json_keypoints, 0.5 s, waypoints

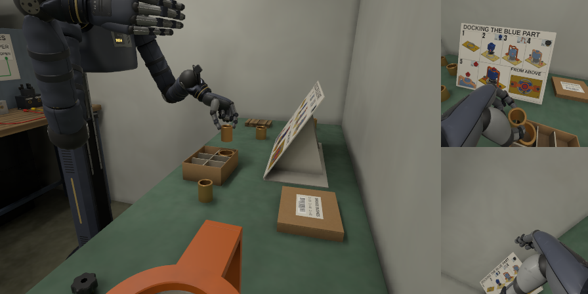R 393 -327 461, 54 84 -10, 84 -54 -5, 96, tips 15 -12 123, 21 106 124, 4 106 125, -13 107 122, -28 104 102. L 491 -41 142, 24 -59 -77, -92 -38 0, 21, tips 15 -22 124, 16 -71 125, 6 -45 62, -10 -43 56, -22 -42 51. Base. Camera 620 -928 385, -16 93 -34, 99 17 -1
{"right": {"points": [328.6, -427.6, 473.2, 344.3, -295.5, 464.2, 441.6, -358.5, 458.4], "thumb": [14.9, -12.0, 123.1], "index": [21.1, 105.6, 124.2], "middle": [3.9, 106.3, 125.3], "ring": [-12.5, 106.7, 121.6], "little": [-28.2, 104.3, 102.2]}, "left": {"points": [461.4, 29.2, 234.2, 471.6, -49.1, 141.6, 509.5, -33.5, 141.6], "thumb": [14.8, -22.3, 124.2], "index": [15.9, -71.3, 125.4], "middle": [6.1, -45.2, 62.4], "ring": [-10.4, -42.6, 55.5], "little": [-22.1, -42.2, 50.6]}, "base": [0.0, 0.0, 0.000]}

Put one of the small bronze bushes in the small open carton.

{"right": {"points": [328.3, -427.7, 473.4, 344.0, -295.7, 464.4, 441.3, -358.6, 458.7]}, "left": {"points": [456.7, -51.2, 214.8, 469.8, -127.9, 122.6, 493.8, -119.6, 122.6], "thumb": [16.9, -42.0, 119.2], "index": [18.1, -51.6, 120.3], "middle": [6.2, -44.5, 63.2], "ring": [-10.6, -42.8, 55.4], "little": [-21.4, -41.1, 51.9]}}
